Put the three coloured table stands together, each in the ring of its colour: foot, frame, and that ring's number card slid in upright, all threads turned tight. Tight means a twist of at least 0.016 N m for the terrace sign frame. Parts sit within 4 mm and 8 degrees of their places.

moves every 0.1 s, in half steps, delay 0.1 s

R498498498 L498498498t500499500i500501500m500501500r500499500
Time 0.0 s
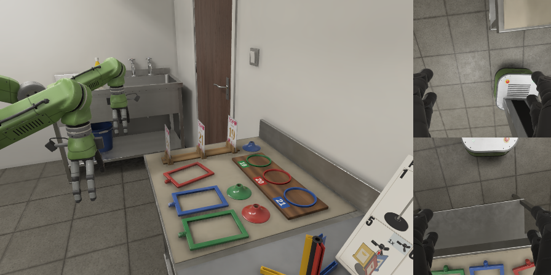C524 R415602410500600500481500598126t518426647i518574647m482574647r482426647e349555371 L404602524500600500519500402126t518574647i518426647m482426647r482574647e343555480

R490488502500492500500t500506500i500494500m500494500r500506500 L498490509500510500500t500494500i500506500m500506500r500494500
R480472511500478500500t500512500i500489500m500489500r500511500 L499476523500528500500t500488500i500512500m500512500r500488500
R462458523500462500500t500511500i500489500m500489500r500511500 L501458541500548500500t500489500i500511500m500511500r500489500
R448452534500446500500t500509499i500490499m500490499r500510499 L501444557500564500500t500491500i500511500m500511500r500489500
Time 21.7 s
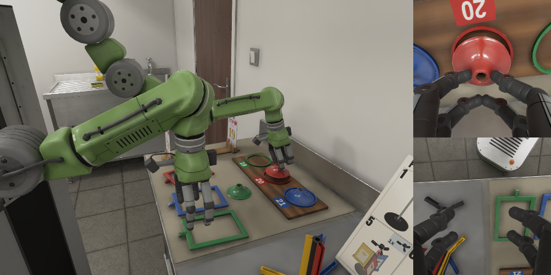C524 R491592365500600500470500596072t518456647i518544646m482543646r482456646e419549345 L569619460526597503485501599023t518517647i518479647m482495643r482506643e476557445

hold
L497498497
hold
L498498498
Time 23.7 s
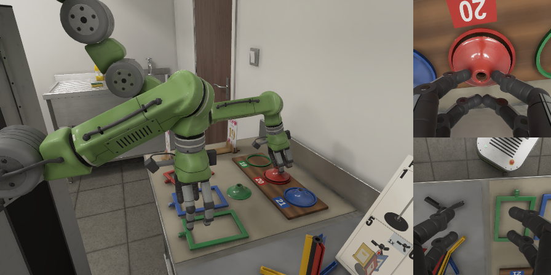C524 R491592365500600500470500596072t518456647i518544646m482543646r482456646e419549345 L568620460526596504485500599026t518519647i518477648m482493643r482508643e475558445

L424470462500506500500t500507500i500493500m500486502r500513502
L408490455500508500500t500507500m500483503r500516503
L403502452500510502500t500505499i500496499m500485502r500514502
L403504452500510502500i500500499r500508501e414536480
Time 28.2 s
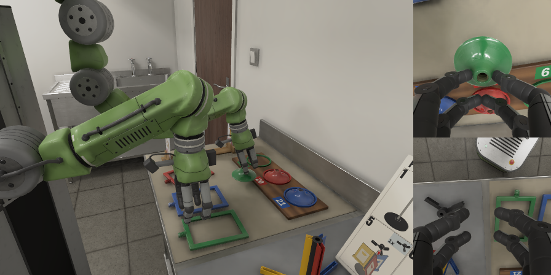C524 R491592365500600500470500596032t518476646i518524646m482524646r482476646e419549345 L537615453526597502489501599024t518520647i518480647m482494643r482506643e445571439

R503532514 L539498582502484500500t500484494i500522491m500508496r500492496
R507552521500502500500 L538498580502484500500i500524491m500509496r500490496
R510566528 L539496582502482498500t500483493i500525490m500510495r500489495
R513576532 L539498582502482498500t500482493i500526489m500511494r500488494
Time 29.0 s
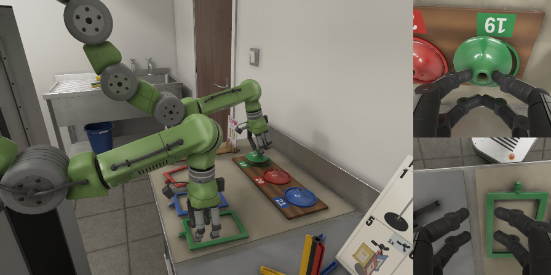C524 R496617376499600499472501596033t518476646i518524646m482524646r482476646e424560348 L555616489524597509465500594023t518519647i518480647m482495643r482505643e466561453

R506542517 L509532521502496500500
R499522506 L499524504
hold
R498498498
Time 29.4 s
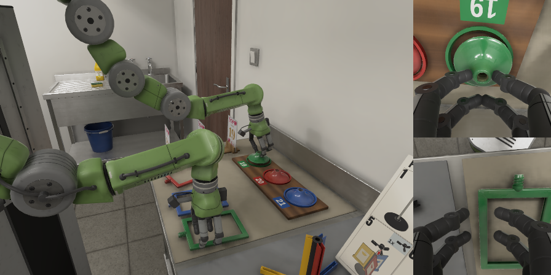C524 R497625379500600500472500596033t518476646i518524646m482524646r482476646e426563350 L557621494524597510462500592023t518519647i518480647m482495643r482505643e471558457

hold
hold
L499502494
L500504490
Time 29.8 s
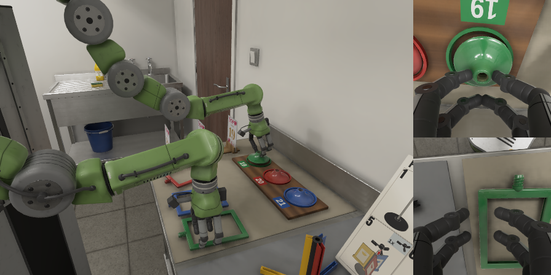C524 R497625379500600500473500596033t518476646i518524646m482524646r482476646e426563350 L557621494524597510462500592023t518519647i518480647m482495643r482505643e471558457

L498506490
L497506495
L497506497
L498504498
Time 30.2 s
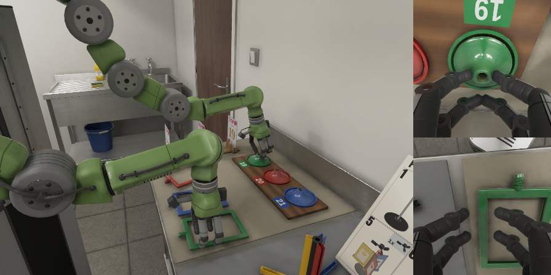C524 R497625379500600500473500596033t518476646i518524646m482524646r482476646e426563350 L557623492524597510462500592023t518519647i518480647m482495643r482505643e471559456

hold
hold
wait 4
L496500499
hold
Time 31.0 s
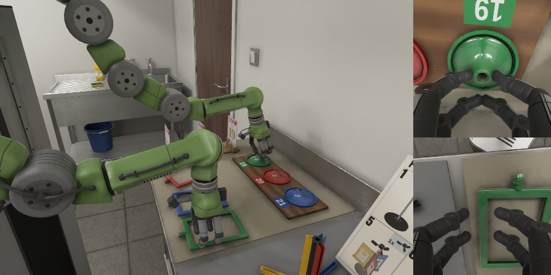C524 R497625379500600500473500596033t518476646i518524646m482524646r482476646e426563350 L557624492524597510462500592023t518519647i518480647m482495643r482505643e471559456

hold
R498508500t500502500i500498500m500498500r500502500 L498498498t500485495i500522492m500510495r500490495
R498516502500502500500t500504500i500496500m500496500r500504500 L498494498t500495499i500508498m500504499r500496499
R500524502t500504500m500496500 L498480498t500501500i500499500m500499500r500501500
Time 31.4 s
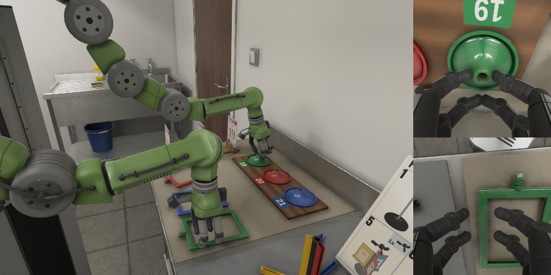C524 R497625379500600500473500596032t518476646i518524646m482524646r482476646e426564350 L557624492524597510462500592023t518519647i518480647m482495643r482505643e471559456

R500528500t500504500i500496500m500496500r500504500 L497464497i500499500m500499500
R498524498t500504500i500496500m500496500r500504500 L497448495500498500500t500501499i500498499m500498499r500501499
R497514497t500504500i500496500m500496500r500504500 L493440489498494502500t500503499i500498499m500496500r500504500
R497506497t500504500i500496500m500496500r500504500 L488438482497490503500t500507500i500494500m500486502r500514502
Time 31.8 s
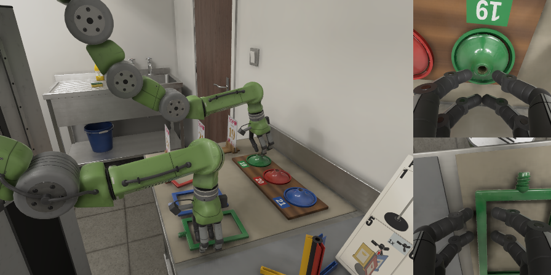C524 R498631380500600500473500596021t518482646i518519646m482519646r482481646e426565350 L557617492524597510461500592026t518520647i518479647m482493644r482507643e470559456

Rt500504500i500496500m500496500r500504500e500500500 L485442477495488505500t500504500i500497500m500485503r500515503e505496495
Rt500504500i500496500m500495500r500504500 L484444473495486507500t500501500m500488502r500512502
Rt500504500i500496500r500504500 L483446471496484509500
R497504497t500499500i500499500m500495500r500504500 L481446471494484508500m500497501r500503501
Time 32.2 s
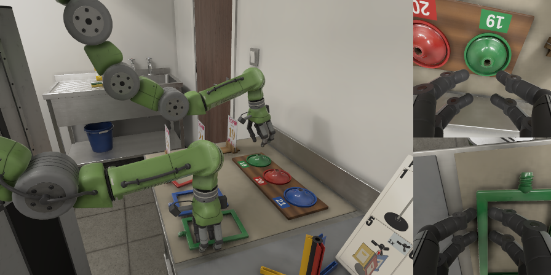C524 R498632380500600500473500596013t518486646i518515646m482517647r482485646e426565350 L554605488520597509453501588035t518526647i518475647m482479646r482521646e470557454

Rt500499500i500501500m500494500r500504500 L481444471494484508500
Rr500499500 L481446471494484510500
Rt500503499i500495498m500495498r500504498 L483446471494484510500m500499500
R497504497t500510496i500486495m500486494r500514494 L481446469494484508500
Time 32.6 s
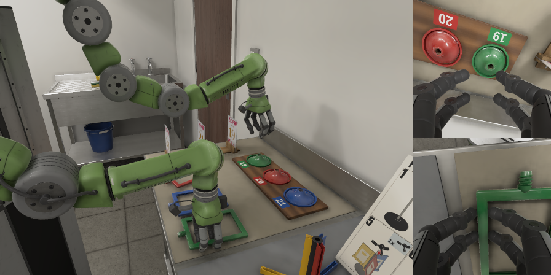C524 R498631380500600501473500596014t518486647i518516647m482515647r482487647e426565350 L550594482514599508443501582035t518525647i518475647m482476647r482525647e471553453

R497500497t500515493i500478490m500477489r500522489 L482446467494484508500
R497492497t500516493i500476489m500475488r500524488 L482448465494484508500
R497484497 L482450463494484508500
R500468500499500494500 L483452461494484508500
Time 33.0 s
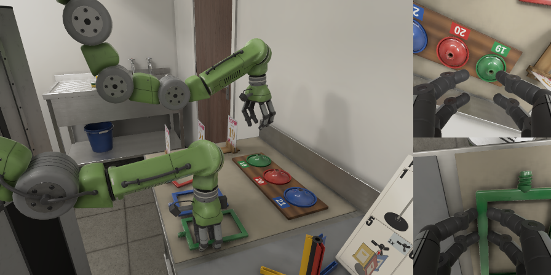C524 R498631380500600500473500596009t518488646i518513646m482513646r482489646e426565350 L547583475508600505434502575035t518525647i518475647m482475647r482525647e472547451

R507454503498502484500t500515493e496498501 L482456457495484507500e495444485
R517456504499506469500 L483460453495484505500
R530464506500508453500 L485462450495484505500
R532472507500510447500 L486468448495482505500
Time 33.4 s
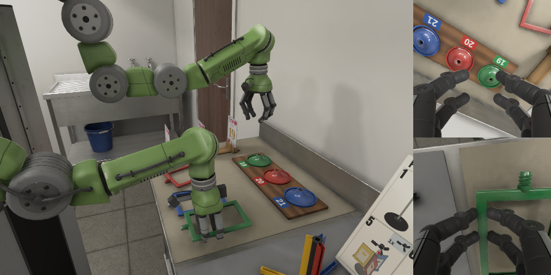C524 R501623381512599499476504597009t518488646i518513646m482513646r482489646e422565349 L543573466503600502425501566035t518525647i518475647m482475647r482525647e470536448

R537468510500510445500 L489472443495482505500
R537470508499510443500 L491478441495484505500
R539472508499510443500 L493480440495486503500
R539472510499510443500 L494486438496486501500e495472479
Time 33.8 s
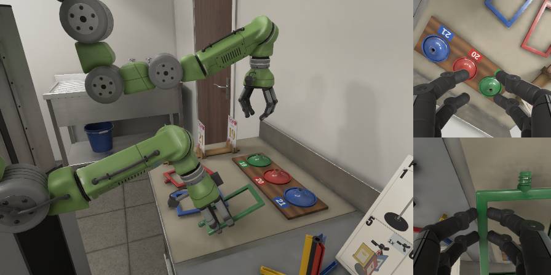C524 R510617382549587496486512598009t518488646i518513646m482513646r482489646e412570346 L541567454499600499417500556035t518525647i518475647m482475647r482525647e469529444

R537472510499510443500e477512491 L494490438496486501500
R537472510499510443500e484510493 L494492438497486503500
R537472510499508443500e494508499 L496492437496486501500e501496479
R539474510499508443500e506512507 L496496437496486501500e501502479
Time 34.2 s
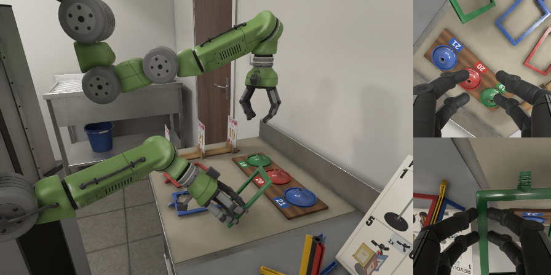C524 R518611384576564491498516599009t518488646i518513646m482513646r482489646e407572344 L540565443498600496412500548035t518525647i518475647m482475647r482525647e467524439

R539474510499510443500e506506507 L496496437496486501500e501498479
R539474510500510445500e513502511 L496494437496486501500e503496479
R539474512500508447500 L497494439498488500500
R533480511500508455500 L497494439498488502500
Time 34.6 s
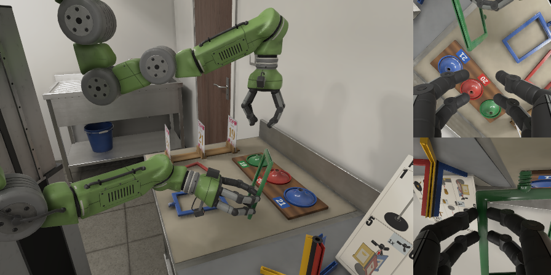C524 R527604386595528485511515598009t518488646i518513646m482513646r482489646e410574347 L540565429498600494408501538035t518525647i518475647m482475647r482525647e467524434

R523482509500506465500 L496494437496486501500
R511488504500502482500e518498515 L494496438496486501500e505502478
L494494438496488501500
R497498497500500498500 L495492442496488501500
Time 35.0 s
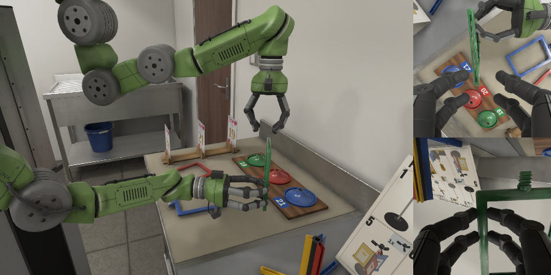C524 R534600388598499480520510597009t518488646i518513646m482513646r482489646e417575353 L540564415498600492404500528035t518525647i518475647m482475647r482525647e467523430

Re502502500 L495494450498488500500e508504482
L495498468
hold
hold
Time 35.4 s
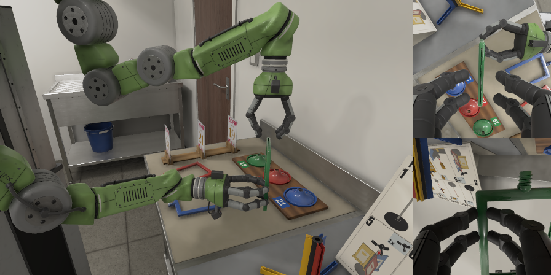C524 R534599388598498480520510597009t518488646i518513646m482513646r482489646e417576353 L539563404498600491402500520035t518525647i518475647m482475647r482525647e468523426

hold
hold
hold
Re500508498 L500508500498502500500t500495500i500506500m500505500r500495500e502498500
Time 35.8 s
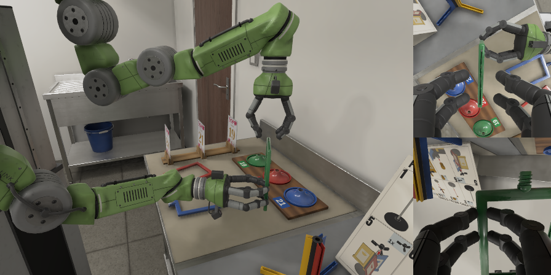C524 R534599388598498480520510597009t518488646i518513646m482513646r482489646e417576353 L539563404498599490402500520035t518525647i518475647m482475647r482525647e468523426

Re500506498 L502518500496502499500e505514505
Re500500500 L502528500t500495500i500506500m500505500r500495500e505528503
Re502494502 L500532498498500500500t500495500i500506500m500505500r500495500e502528500
L495530497t500495500i500506500m500505500r500495500
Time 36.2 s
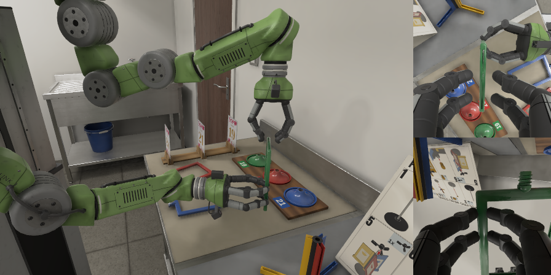C524 R534599388598498480520510597009t518488646i518513646m482513646r482489646e417576353 L540567404498599488402500521024t518520647i518480647m482479647r482520647e468526427

Rt500516492i500477488m500477489 L495520497t500495500i500506500m500505500r500495500
Lt500495500i500506500m500505500r500495500
L497500497t500495500i500506500m500505500r500495500
Lt500495500i500506500m500505500r500495500
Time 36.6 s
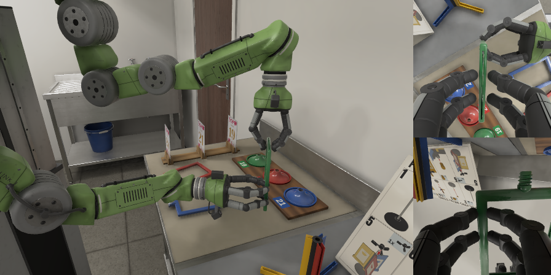C524 R534600388598498480520510597008t518488646i518513646m482513646r482489646e417576353 L540572404497599488402500521011t518514647i518487647m482485647r482514647e468529427

Lt500499500i500501500m500505500r500494500
Rt500512495i500482492m500482493r500518492 Li500501499m500506500r500499500
R496498499t500504499i500494498m500494498r500506498 Lt500494498i500510496m500507497r500492497
R494498499t500499500i500501500m500501500r500499500 Lt500485493i500523489m500519490r500480490
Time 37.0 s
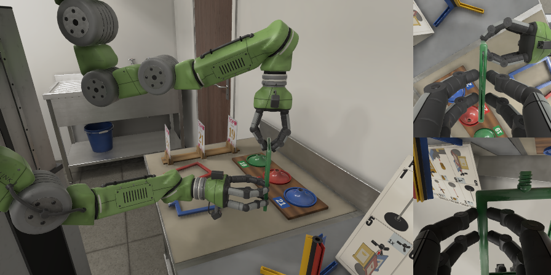C524 R534600388598498480520510597009t518488646i518513646m482513646r482489646e417576353 L540572404497599488402500521008t518512647i518489648m482489648r482511648e468529427

R492498500i500501500r500499500 Lt500478488i500532481m500528482r500469481
R488498501t500498500i500501500m500501500r500499500 L502498500t500477487i500533480m500530481r500468480
R476498503t500498500i500502500m500502500r500498500 L516498507502496500500m500529482r500469481
R462500506t500494500i500505500m500505500r500494500 L525498519502488500500
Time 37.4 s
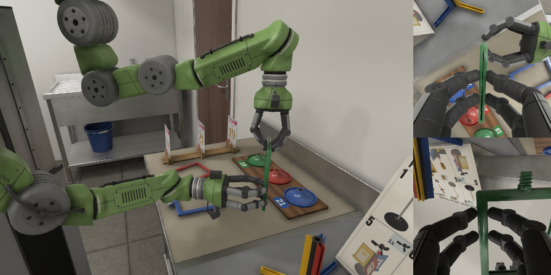C524 R533599388598498480520510597013t518486646i518515646m482516647r482487646e416576353 L540572404497599488402500521003t518510646i518491647m482491646r482510646e469529427

R455502510500498502500t500491500i500509500m500508500r500490500 L513498548502474500500
R454502514501494506500t500492500r500491500 L495498577502462502500
R459502519503488512500 L484496592504456501500
R468504523503482516500 L480496595504454501500
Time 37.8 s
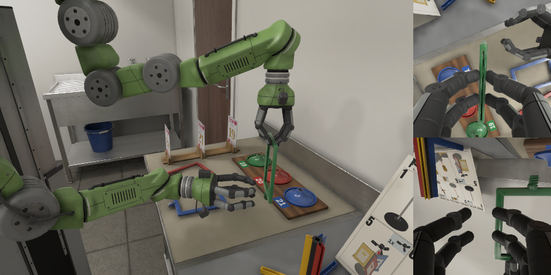C524 R525600390598501482518510598029t518477646i518523646m482522647r482479646e411577349 L543572414499599489400499504003t518510646i518491647m482491646r482510646e469528430

R481504523502480518500e486502485 L482498592505454503500e483504533
R486506521502478520500r500499500e481502478 L484500592505456503500e490512531
R490506521504478520500e483500479 L486500591505456503500e490510531
R492506520504478520500e486498485 L484498592505454503500e492508530
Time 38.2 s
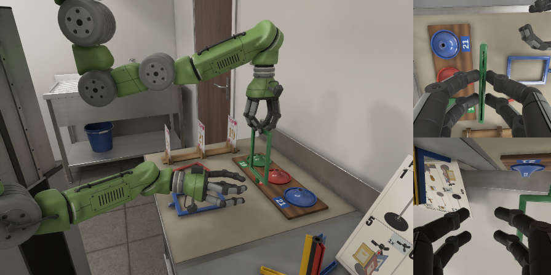C524 R520602396599514496502510600033t518476646i518525646m482524647r482476646e405577344 L540571434501600491405498470003t518510646i518491647m482491646r482510646e465529438

R492504520502478518500e494496493 L482496594507454503500e494508530
R488506521502478518500 L482498592507456503500
R488504521504480520500 L484498592504456501500
R490506521504480520500 L484498592504454501500
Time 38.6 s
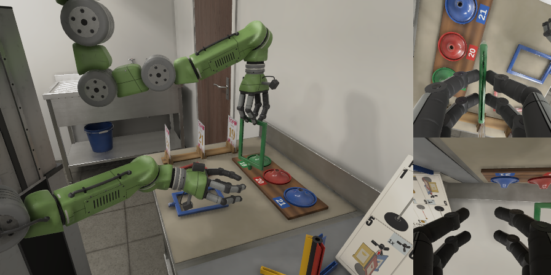C524 R519603401596526510488507599033t518476646i518525646m482524647r482475646e403576341 L538572452501600495418497443003t518510646i518491647m482491646r482510646e464530444

R492504520504480518500 L486498593507452503500
R493504516503482516500 L489498590505448503500
R494504510502488510500 L499498578504440501500e515492531
R497500503501496504500 L508500564504434501500e521494528
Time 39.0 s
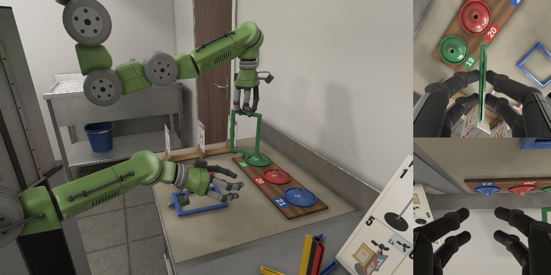C524 R517605406589538525473502596033t518476646i518525646m482524647r482475646e402574341 L535572473500600498443498418003t518510646i518491647m482491646r482510646e464528451

L518502543504430501500
L526502525502430500500
R497500497 L530502516502430500500e530488514
L533500511502430498500e531494511
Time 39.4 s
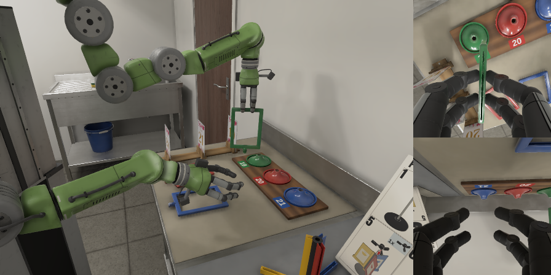C524 R517605407587541528470500595033t518476646i518525646m482524647r482475646e402574341 L539573486499600499496499400003t518510646i518491647m482491646r482510646e469525456

Re500502500 L535502509502430498500e533500511
L535502509502432500500e533496511
L535502509502432500500e533490511
L531504510502432498500
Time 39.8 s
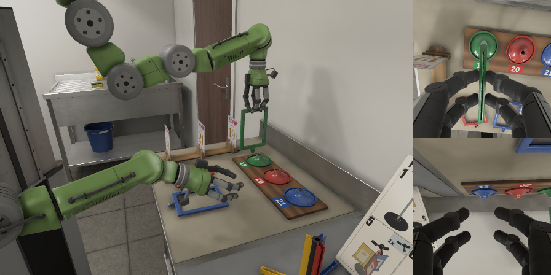C524 R517605407587541528470500595033t518476646i518525646m482524647r482475646e402574341 L546573489500600499540500409003t518510646i518491647m482491646r482510646e477524459

L524508507502444498500
L517510502500462498500
L506506501500480498500
hold
